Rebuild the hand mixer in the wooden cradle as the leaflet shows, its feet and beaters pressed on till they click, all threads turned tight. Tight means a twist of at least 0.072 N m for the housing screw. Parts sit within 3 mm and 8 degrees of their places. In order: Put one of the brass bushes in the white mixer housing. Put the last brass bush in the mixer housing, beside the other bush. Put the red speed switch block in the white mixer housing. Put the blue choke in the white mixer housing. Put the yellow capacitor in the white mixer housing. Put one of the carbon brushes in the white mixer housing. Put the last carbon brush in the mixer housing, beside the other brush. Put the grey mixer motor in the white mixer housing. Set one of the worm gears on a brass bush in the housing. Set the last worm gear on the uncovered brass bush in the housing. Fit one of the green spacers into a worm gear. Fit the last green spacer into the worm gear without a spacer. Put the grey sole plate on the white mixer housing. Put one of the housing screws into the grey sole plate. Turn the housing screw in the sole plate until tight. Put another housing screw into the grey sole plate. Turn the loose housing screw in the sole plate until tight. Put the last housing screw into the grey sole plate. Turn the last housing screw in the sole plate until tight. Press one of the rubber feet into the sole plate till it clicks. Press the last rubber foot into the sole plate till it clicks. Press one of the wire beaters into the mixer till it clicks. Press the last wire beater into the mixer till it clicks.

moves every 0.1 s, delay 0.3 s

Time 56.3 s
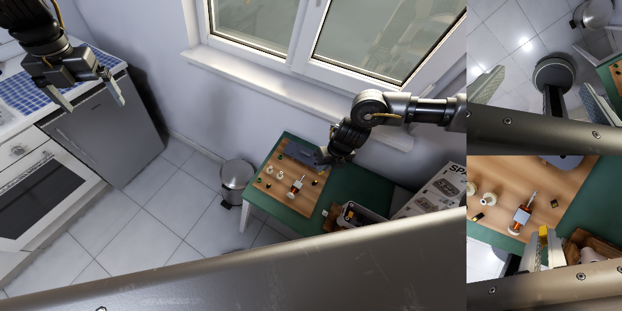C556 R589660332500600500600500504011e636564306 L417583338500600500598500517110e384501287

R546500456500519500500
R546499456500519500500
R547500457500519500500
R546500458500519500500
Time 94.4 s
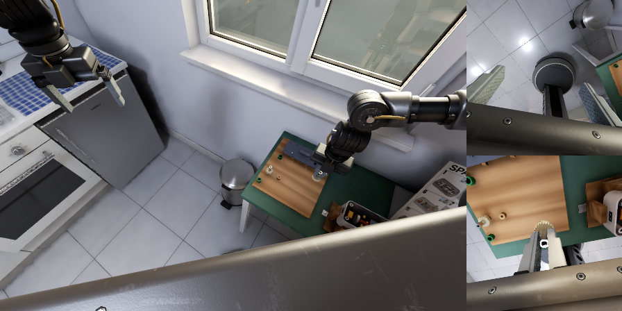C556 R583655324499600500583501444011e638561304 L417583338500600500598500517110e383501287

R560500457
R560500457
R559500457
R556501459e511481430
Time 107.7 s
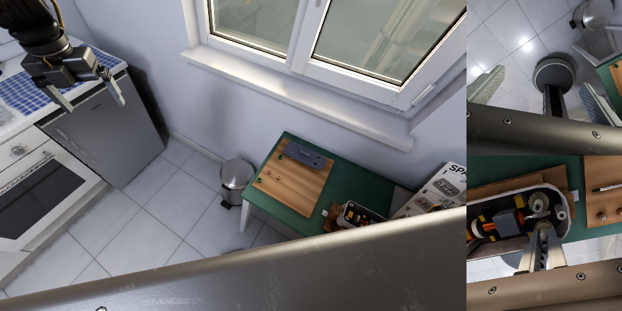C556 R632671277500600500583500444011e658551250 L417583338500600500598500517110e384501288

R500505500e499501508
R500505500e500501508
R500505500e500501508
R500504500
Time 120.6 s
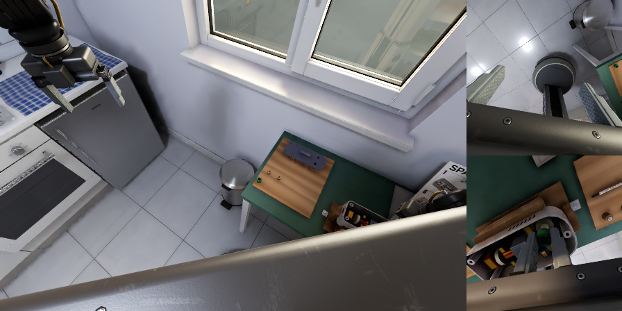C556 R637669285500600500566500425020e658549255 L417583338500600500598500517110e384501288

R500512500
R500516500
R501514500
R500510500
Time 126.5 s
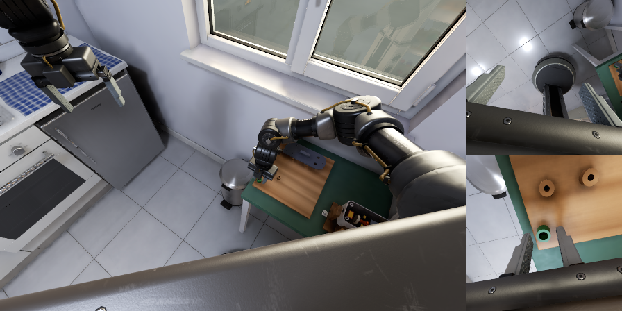C556 R530696344500600500583500444036e578590332 L417583338500600500598500517110e384501287

R500500500500500500475
hold
hold
hold
hold
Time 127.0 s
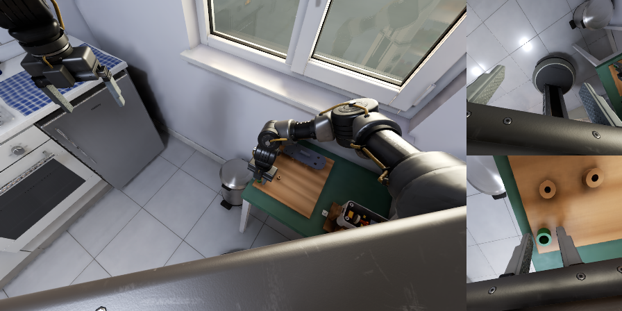C556 R530697344500600500583500444031e577591332 L417583338500600500598500517110e384501287

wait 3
R500494500
R500486500
R500471500
R500459500
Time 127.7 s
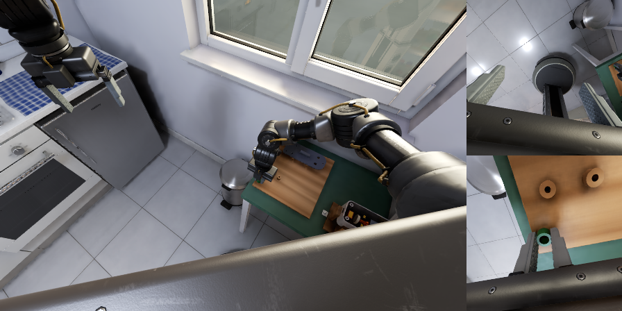C556 R530696344500600500583500444020e578590332 L417583338500600500598500517110e384501287

R500448500e512466511
R501443499e511462511
R507442496
R515448490499499500500
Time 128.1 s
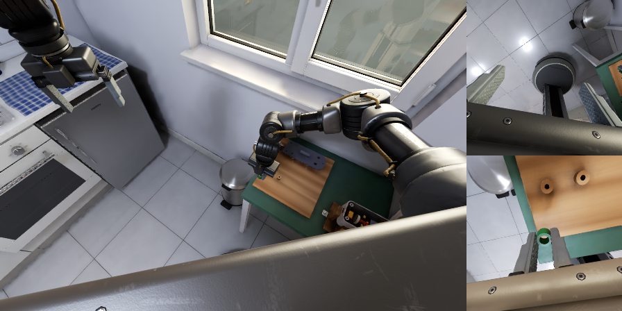C556 R530682344500600501583500444020e582582335 L417583338500600500598500517110e384501287

R531463480499498500500e533467498
R544479471500497500500e541473492
R555491464499496500500
R559498461499496500500
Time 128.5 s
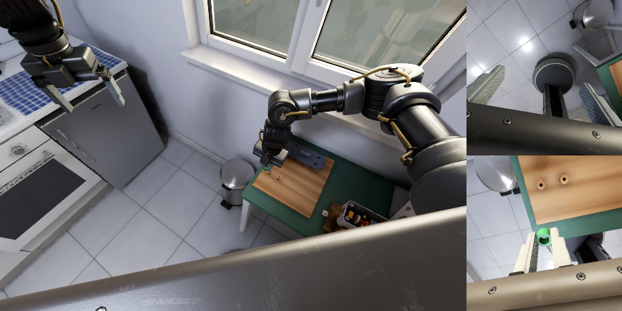C556 R536662340500600501584501445020e591568336 L417583338500600500598500517110e384501287

R560500461499496500500
R559501461500496500500
R558500462500495500500
R558500461500495499500
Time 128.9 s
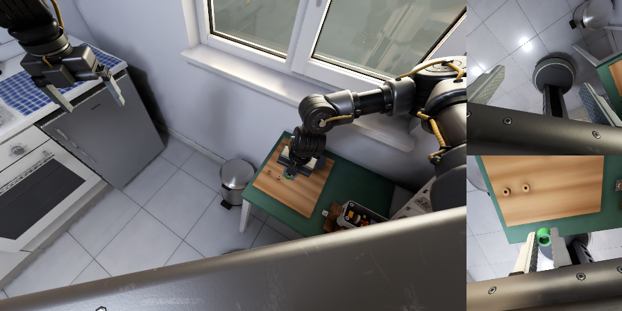C556 R558660326500600500586501450020e612564327 L417583338500600500598500517110e384501287

R558500461499496499500
R558500461499496500500
R558500462500496500500
R559500462500496500500
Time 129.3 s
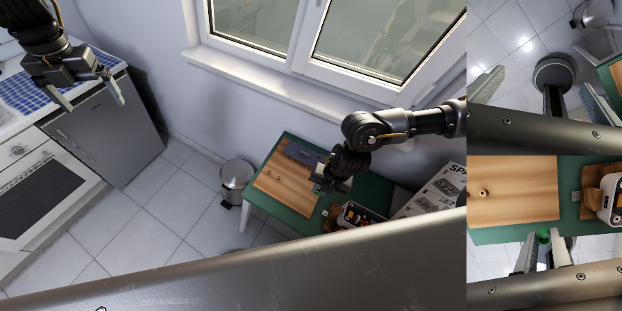C556 R580660311500600500589500455020e635563308 L417583338500600500598500517110e384501287

R559500461500496500500
R558500461500496500500
R558500461500496500500
R555499464500496500500
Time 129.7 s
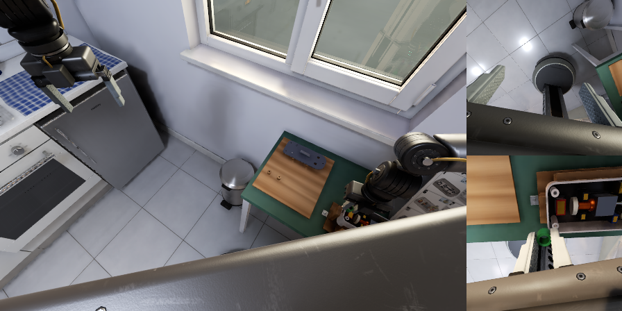C556 R603660296500600500592500460020e652558278 L417583338500600500598500517110e383501287

R549499468501496499500
R539500474501496499500e502487452
R526503484
R515504491
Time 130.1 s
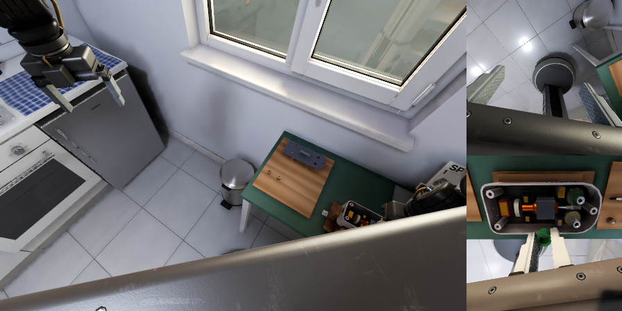C556 R624660282500600500594500465020e658548250 L417583338500600500598500517110e383501288

R506503497
hold
R500501500
hold
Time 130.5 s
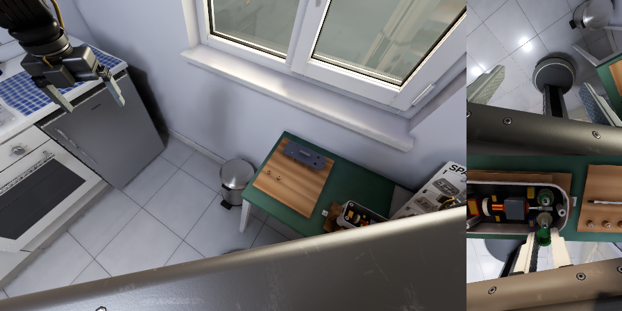C556 R632661277500600501594500467020e658547242 L417583338500600500598500517110e383501288

hold
R499503500504500499500
R498508500509500497500
R498512499515499496500e499498485
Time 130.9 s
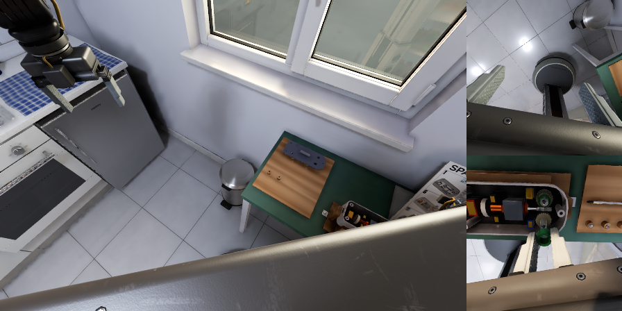C556 R632661277500600501594500467020e658547242 L417583338500600500598500517110e384501288

R498513498517499495500e499500487
R499510497516500495500e500500492
R500507498512501496500e500503496
R501504500507501497500e501501503
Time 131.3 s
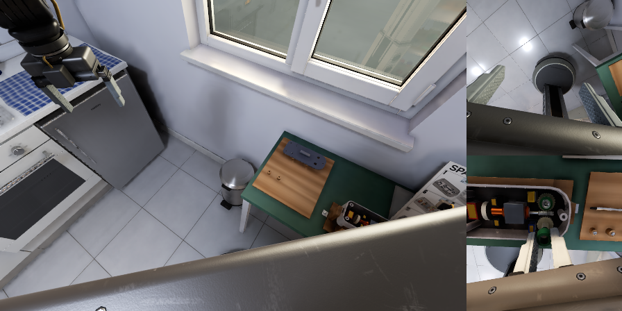C556 R631666276505599516595500468020e658546238 L417583338500600500598500517110e384501287

R501504501e501501509
Re501499508
R501501502
R501500502e500498509
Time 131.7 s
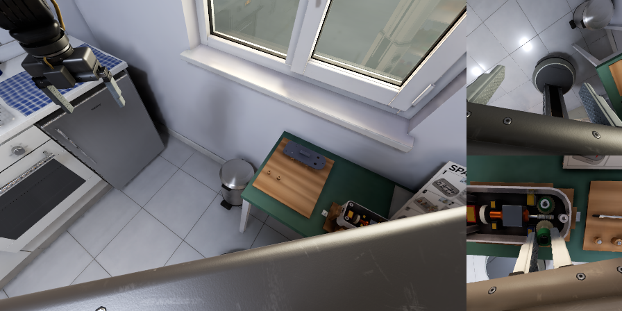C556 R631668276510596527594500467020e658547239 L417583338500600500598500517110e384501288

R500500503499499501500e500498512
R499501502493499503500e500495515
R500501502487500505500
R500502501484500505500
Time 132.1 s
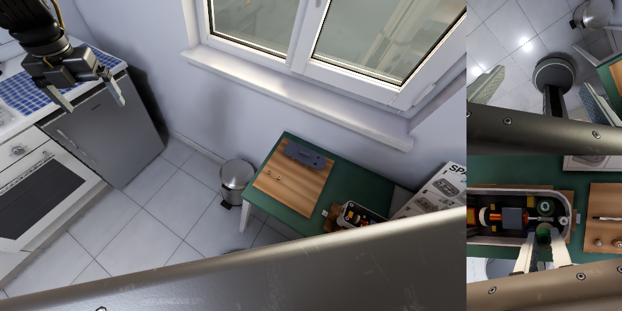C556 R632668277509596527595500467020e658547243 L417583338500600500598500517110e384501288

R501503500484500504500
R500503499487500504500
R500502498490500503500
hold
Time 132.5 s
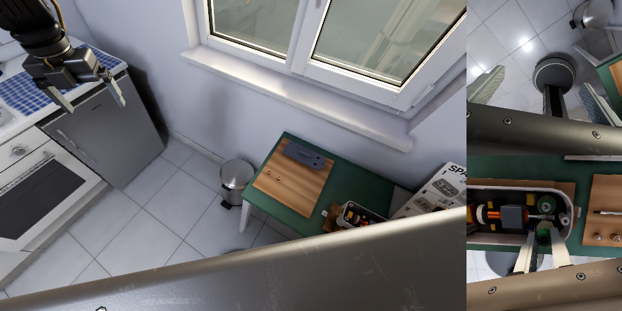C556 R632670277503600509595500468020e658547249 L417584338500600500598500517110e383502288

R500500500498500500500
hold
hold
hold
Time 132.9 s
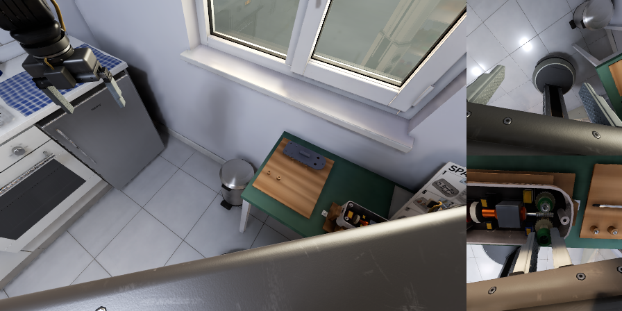C556 R632670277500600500595500468020e658548252 L417584338500600500598500517110e383502288

R500506499
R500512499
R501516499
R501514500
R500510500
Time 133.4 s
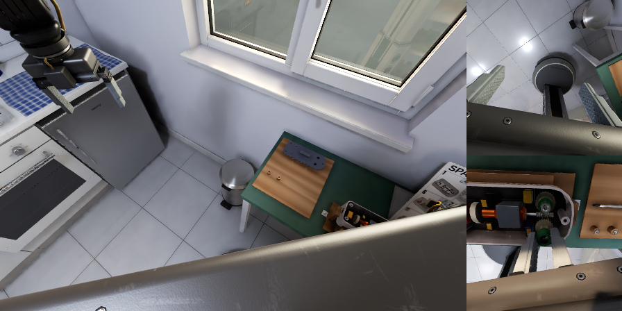C556 R632672277500600500595500468020e658550255 L417584338500600500598500517110e383502288

hold
hold
hold
hold
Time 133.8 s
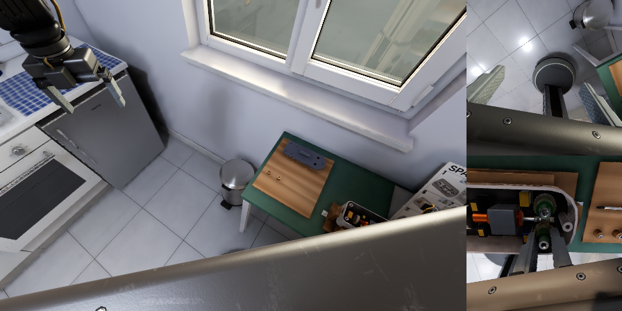C556 R632676277500600500595500468020e658552258 L417584338500600500598500517110e383502288

R500500499500500501510
R500500499500500501504
R500499499
R500495500
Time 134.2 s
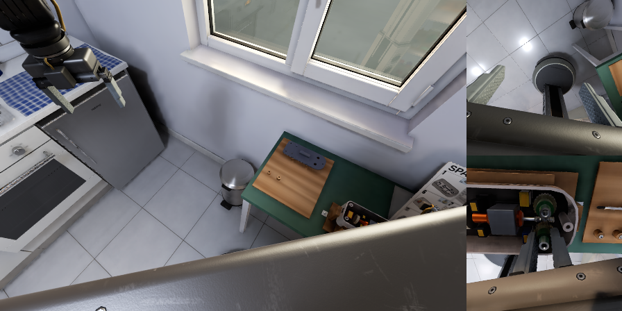C556 R632676277500600500595500468020e658552258 L417584338500600500598500517110e383502288

R500489500
R500479500
R499471502500501500500
R495467507500505500500
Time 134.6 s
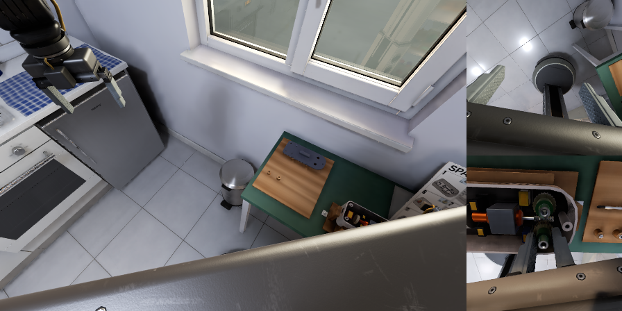C556 R632675277500600500595501468024e658550256 L417584338500600500598500517110e383502288

R489470515500510500500
R481481529499518500500
R475492540499525500500
R470499548500529500500
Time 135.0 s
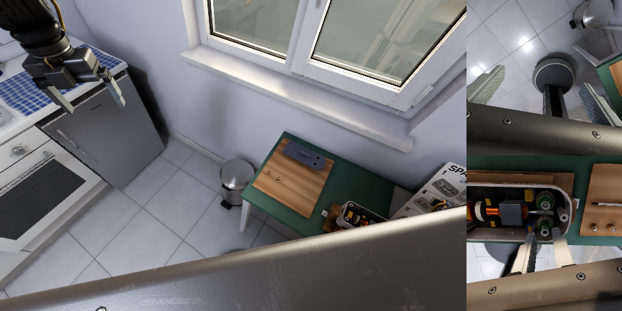C556 R631664278499600501593501464024e658546249 L417584338500600500598500517110e383502288

R469500549500530500506
R468500549500531500500
R469500547499531500500
R468500547500531499500
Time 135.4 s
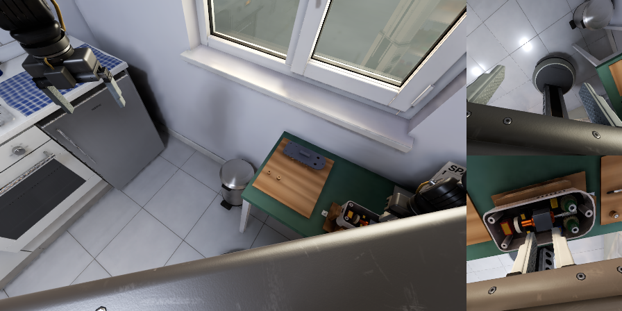C556 R621661293500600500576501435024e657552264 L417584338500600500598500517110e383502288

R468500548500531500500
R468500549500532500500
R469500549500532500500
R468500548500531500500
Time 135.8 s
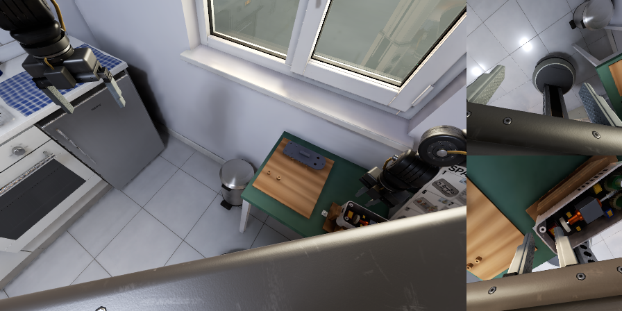C556 R609661312500600500543500410030e650560284 L417584338500600500598500517110e383502288

R469500548500531500500
R469499548500531500500e467506543
R470500548500530500500
R471504549500529500500
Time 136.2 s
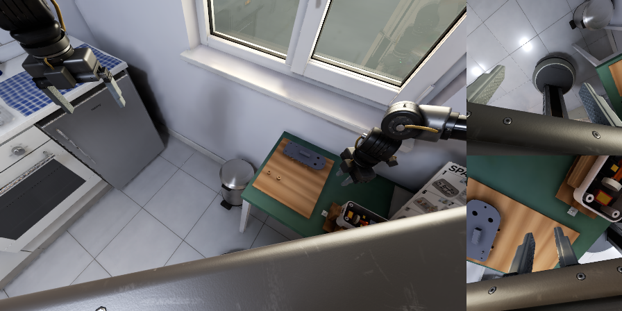C556 R597661332500600500502500400030e639566302 L417584338500600500598500517110e383502288

R475512549500528500500
R485527548500523499500
R496539543500516499500
R506545534501509500500
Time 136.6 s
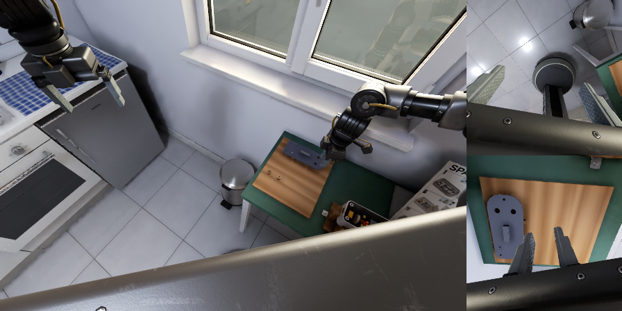C556 R585661351499600500462499408030e625568317 L417583338500600500598500517110e384501287

R511540524
R511530514
R508519507
R504509503
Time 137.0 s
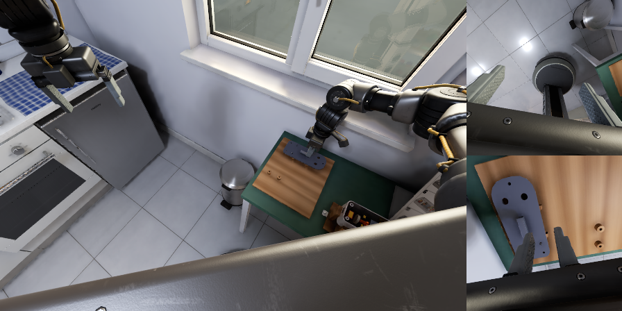C556 R584675367500600499444499417030e613577323 L417583338500600500598500517110e384501287

hold
hold
hold
R503505503500500500511
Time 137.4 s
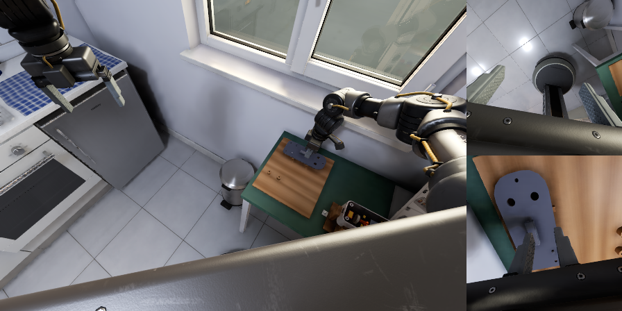C556 R586682370499600500444500417030e610580324 L417583338500600500598500517110e384501288

R505511506
R505521507
R505526507
R503524504
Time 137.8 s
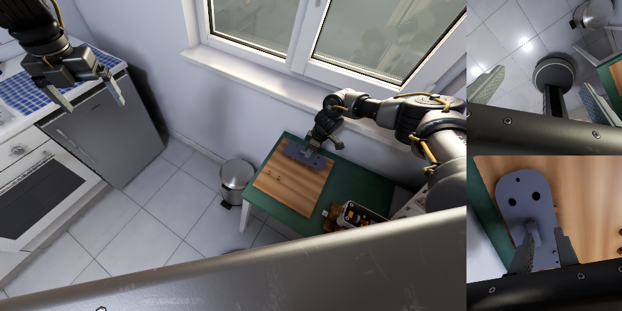C556 R587684371500600500444500417041e608581325 L417583338500600500598500517110e384501288

R502516502
R500508500
hold
hold
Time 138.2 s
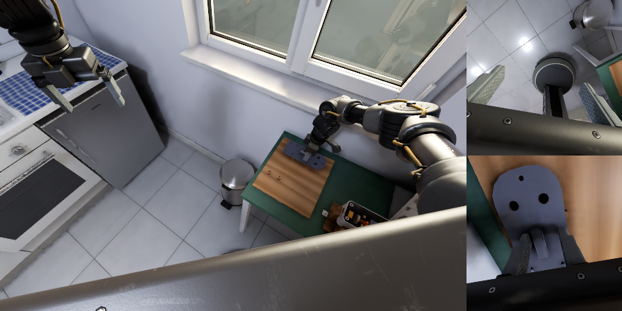C556 R588693373499600500444500417041e602587325 L417583338500600500598500517110e384501287

R500499500500500499467
hold
R500500501500500500500
R500500500
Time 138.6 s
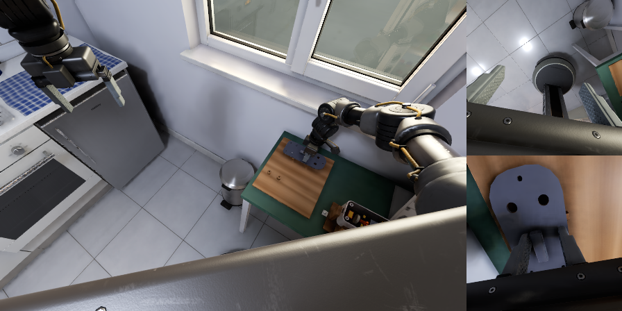C556 R588694373500600500444500417038e602588325 L417583338500600500598500517110e384501288

hold
hold
hold
hold
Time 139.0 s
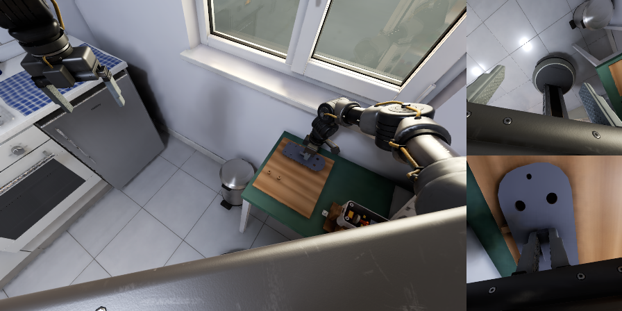C556 R588694373500600500444500417015e602588326 L417583338500600500598500517110e384501288

R501491498
R502481494
R504466483e536474491
R506455469
R508446460
R509445454
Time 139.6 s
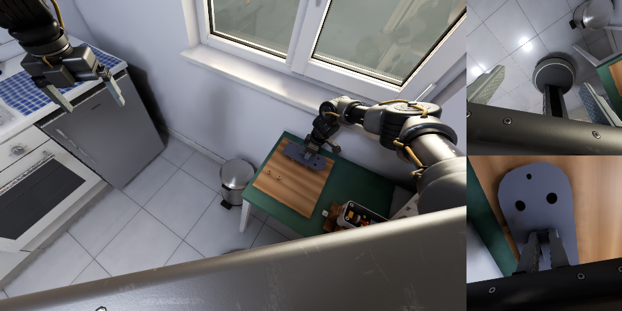C556 R589689371500600500444500417015e609583323 L417583338500600500598500517110e384501287

R513449450
R518458446
R524473441
R530486436
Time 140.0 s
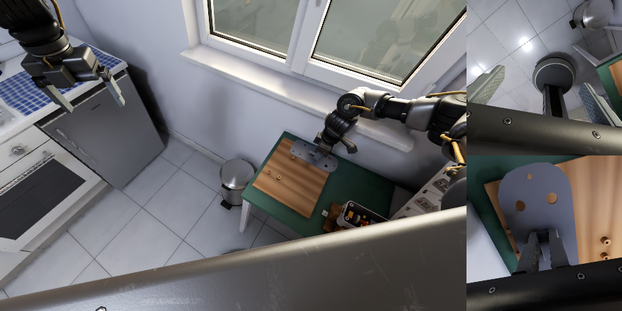C556 R591669356500600501444501417015e629570313 L417583338500600500598500517110e383501288

R533496434
R535499433
R534500434
R533499436
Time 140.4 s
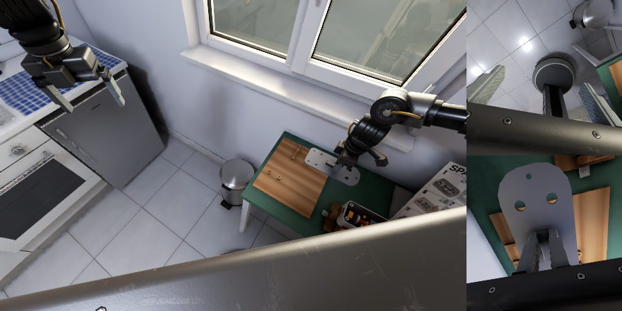C556 R601659333500600501444501417015e645564294 L417583338500600500598500517110e384501287

R533499437
R531500439
R526506449e510479456 Le500501500
R520512462
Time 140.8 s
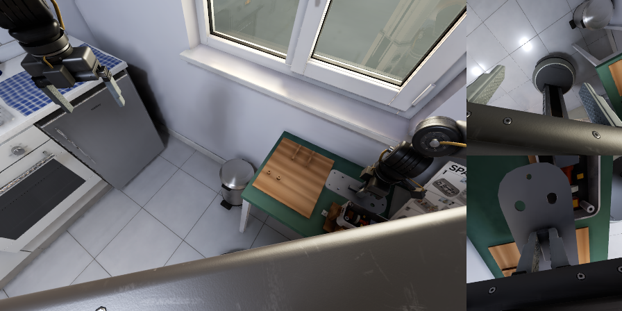C556 R614659307500600500444500417015e655555271 L417583338500600500598500517110e383501288

R511515480
R505515491
R501510498
hold
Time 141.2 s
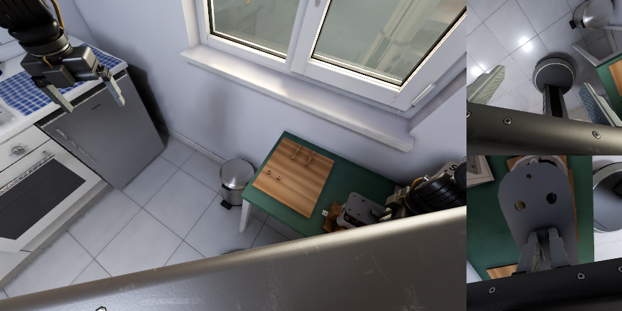C556 R624662289500600500444500417015e657549260 L417583338500600500598500517110e383501288

hold
hold
hold
R500499500502500503500
